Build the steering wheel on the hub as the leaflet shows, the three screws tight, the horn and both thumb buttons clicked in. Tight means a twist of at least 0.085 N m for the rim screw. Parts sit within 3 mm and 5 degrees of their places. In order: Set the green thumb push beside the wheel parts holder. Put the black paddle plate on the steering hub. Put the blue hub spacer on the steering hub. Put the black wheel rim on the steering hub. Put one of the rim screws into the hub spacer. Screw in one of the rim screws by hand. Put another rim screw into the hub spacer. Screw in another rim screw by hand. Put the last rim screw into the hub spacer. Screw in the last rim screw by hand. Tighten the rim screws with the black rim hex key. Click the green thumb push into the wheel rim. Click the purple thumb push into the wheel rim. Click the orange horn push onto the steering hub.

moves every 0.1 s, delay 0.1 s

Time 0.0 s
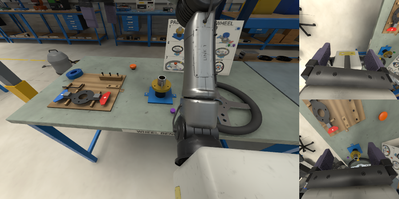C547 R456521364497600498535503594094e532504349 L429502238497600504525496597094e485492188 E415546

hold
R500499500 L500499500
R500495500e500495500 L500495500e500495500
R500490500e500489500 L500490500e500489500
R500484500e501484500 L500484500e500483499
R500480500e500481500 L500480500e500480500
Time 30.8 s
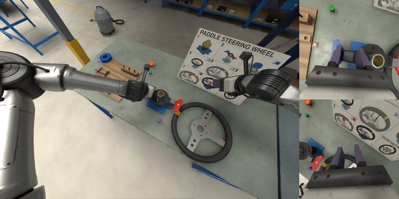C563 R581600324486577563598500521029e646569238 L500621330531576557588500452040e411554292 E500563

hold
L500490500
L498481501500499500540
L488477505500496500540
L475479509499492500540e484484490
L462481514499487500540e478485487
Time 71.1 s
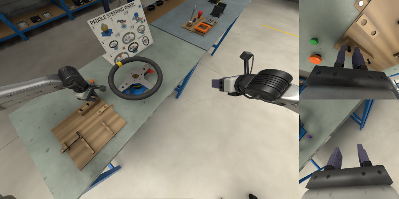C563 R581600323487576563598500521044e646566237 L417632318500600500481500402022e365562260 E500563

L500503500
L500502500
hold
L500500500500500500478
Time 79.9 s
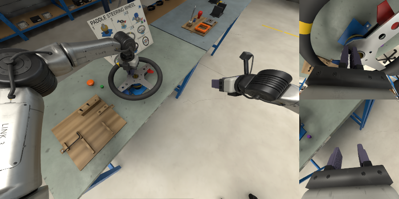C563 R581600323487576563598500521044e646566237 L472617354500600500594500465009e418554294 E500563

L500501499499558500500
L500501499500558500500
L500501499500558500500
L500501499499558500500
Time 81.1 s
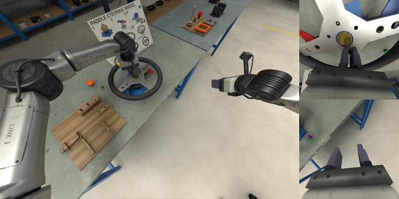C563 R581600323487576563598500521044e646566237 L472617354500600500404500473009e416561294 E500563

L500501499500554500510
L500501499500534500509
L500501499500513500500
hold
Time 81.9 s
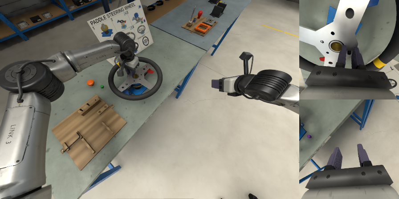C563 R581600323487576563598500521044e646566237 L472618353500600500410500543018e416563295 E500563

L500500500500476500500
L501500500500452500500
L501499501500441500500e503494500
L500499501500440500500
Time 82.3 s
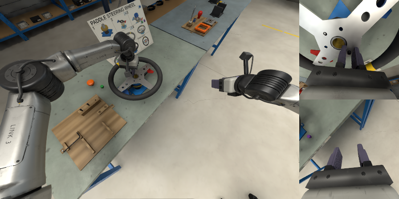C563 R581600323487576563598500521044e646566237 L472618353500600500400500501018e416562295 E500563

L500499500500440500500
L500500500500440500500
L500500500500440500500
L500500500500440500500e501493499
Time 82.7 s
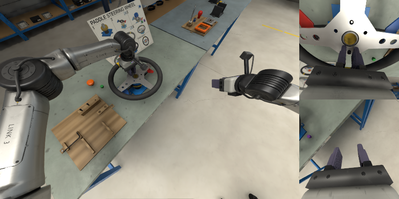C563 R581600323487576563598500521044e646566237 L472617354500600500435500424018e417560295 E500563

L500500500500440500500
L500500500500440500500
L500500500500440500500
L500499500500440500500
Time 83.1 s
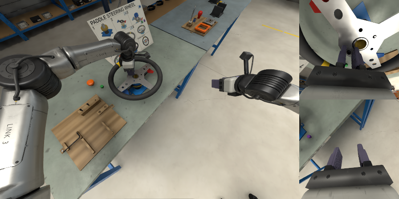C563 R581600323487576563598500521044e646566237 L472617354500600500515500401018e417558295 E500563

L499500500501440500500e502492500
L499500500501440500500
L500499500500440500500
L501500500500440500500
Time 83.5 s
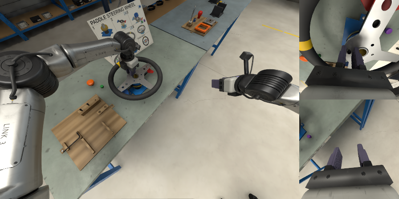C563 R581600323487576563598500521044e646566237 L472617354500600500585500448018e418555294 E500563

L501500500500440500500
L500500500500440500500
L500499500500440500500e504490499
L500500500500440500500
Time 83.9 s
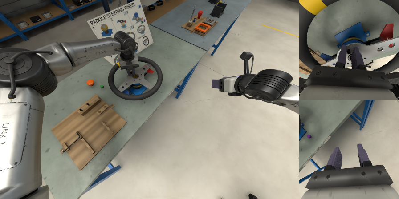C563 R581600323487576563598500521044e646566237 L472617354500600500595500531018e419553294 E500563

L500500500500440500500
L499500500500440500500
L500499500500440500500
L500500500500440500482
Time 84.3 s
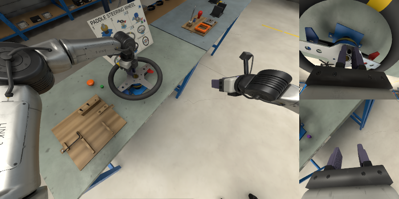C563 R581600323487576563598500521044e646566237 L472617354500600500537500593018e420550294 E500563

L501500500500440500500e507488498
L500500500500444500500
L500499500500464500500
L500499499500486500500
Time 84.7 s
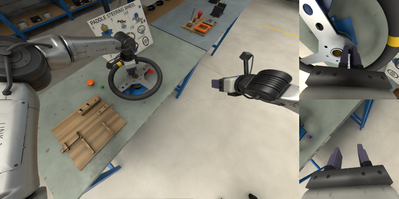C563 R581600323487576563598500521044e646566237 L472617354500600500458500591009e423546293 E500563

hold
hold
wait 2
L500499499500525500500
L500499499500549500500
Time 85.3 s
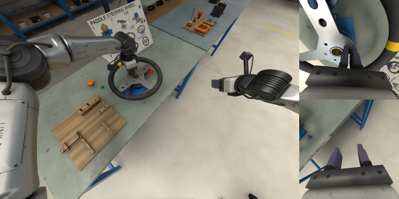C563 R581600323487576563598500521044e646566237 L472617354500600500453500588009e423545293 E500563

L500500499499561500500
L500500499499562500500
L500500500500562500500
L500500500500562500500
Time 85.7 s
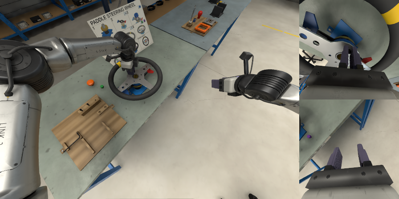C563 R581600323487576563598500521044e646566237 L472617354500600500528500596009e421549294 E500563

L500500500500562500500
L500500500500561500500
L500500500500561500500e497505500
L500500500500561500500
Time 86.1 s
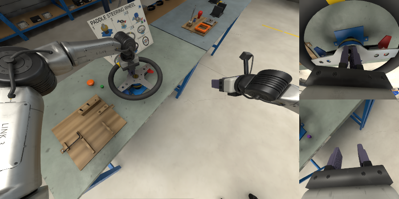C563 R581600323487576563598500521044e646566237 L472617353500600500592500538009e419553294 E500563

L500500500500561500500
L500500500500561500500
L501500500500561500500
L501500500500561500500
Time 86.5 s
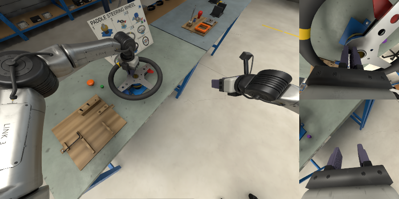C563 R581600323487576563598500521044e646566237 L472617353500600500588500453009e418555294 E500563

L501500500499561499500e499504500
L501500500499562500500
L501500500500562500500
L501500500500561499500
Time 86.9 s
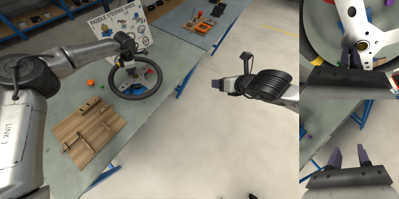C563 R581600323486576563598500521044e646566237 L472617354500600500520500402009e417557294 E500563

L501500500499561499500
L501500499500561500500
L501500499500561500500
L501500499499561500500e500502500
